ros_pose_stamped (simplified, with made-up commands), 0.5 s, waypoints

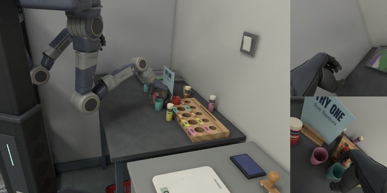R 353 -447 909, -5 -3 -100, 51 -86 0, 60, tips 15 9 124, 23 84 125, 6 84 126, -10 40 66, -21 39 60. L 567 -43 1111, 41 -21 -89, -91 -3 -41, 28, tips 15 -25 125, 21 -68 126, 4 -68 125, -12 -69 121, -27 -71 109. Base. Camera -696 -636 1451, 87 22 -44, 26 -97 3
right_pose: {position: {x: 0.3526, y: -0.4467, z: 0.9089}, orientation: {x: 0.964, y: 0.266, z: -0.026, w: 0.008}}
right_gripper: {position: 0.0602}
right_thumb: {thumb_x: 0.0150, thumb_y: 0.0088, thumb_z: 0.1243}
right_index: {index_x: 0.0234, index_y: 0.0839, index_z: 0.1251}
right_middle: {middle_x: 0.0062, middle_y: 0.0841, middle_z: 0.1255}
right_ring: {ring_x: -0.0098, ring_y: 0.0400, ring_z: 0.0659}
right_little: {little_x: -0.0214, little_y: 0.0392, little_z: 0.0596}
left_pose: {position: {x: 0.5670, y: -0.0431, z: 1.1112}, orientation: {x: -0.682, y: 0.692, z: -0.225, w: 0.072}}
left_gripper: {position: 0.0279}
left_thumb: {thumb_x: 0.0150, thumb_y: -0.0252, thumb_z: 0.1246}
left_index: {index_x: 0.0208, index_y: -0.0682, index_z: 0.1257}
left_middle: {middle_x: 0.0042, middle_y: -0.0680, middle_z: 0.1251}
left_ring: {ring_x: -0.0123, ring_y: -0.0689, ring_z: 0.1213}
left_little: {little_x: -0.0275, little_y: -0.0710, little_z: 0.1089}
base: {forward: 0.0000, left: 0.0000, turn_left: 0.000}

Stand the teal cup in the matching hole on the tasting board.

right_pose: {position: {x: 0.3525, y: -0.4463, z: 0.9095}, orientation: {x: 0.964, y: 0.266, z: -0.026, w: 0.008}}
right_gripper: {position: 0.0454}
right_thumb: {thumb_x: 0.0151, thumb_y: 0.0163, thumb_z: 0.1244}
right_index: {index_x: 0.0234, index_y: 0.0751, index_z: 0.1251}
right_middle: {middle_x: 0.0062, middle_y: 0.0759, middle_z: 0.1256}
right_ring: {ring_x: -0.0099, ring_y: 0.0408, ring_z: 0.0653}
right_little: {little_x: -0.0212, little_y: 0.0393, little_z: 0.0595}
left_pose: {position: {x: 0.5668, y: -0.0427, z: 1.1114}, orientation: {x: -0.682, y: 0.692, z: -0.225, w: 0.072}}
left_gripper: {position: 0.0282}
left_thumb: {thumb_x: 0.0145, thumb_y: -0.0247, thumb_z: 0.1245}
left_index: {index_x: 0.0209, index_y: -0.0685, index_z: 0.1260}
left_middle: {middle_x: 0.0042, middle_y: -0.0681, middle_z: 0.1251}
left_ring: {ring_x: -0.0124, ring_y: -0.0693, ring_z: 0.1212}
left_little: {little_x: -0.0273, little_y: -0.0708, little_z: 0.1087}
base: {forward: -0.0002, left: -0.0001, turn_left: 0.000}
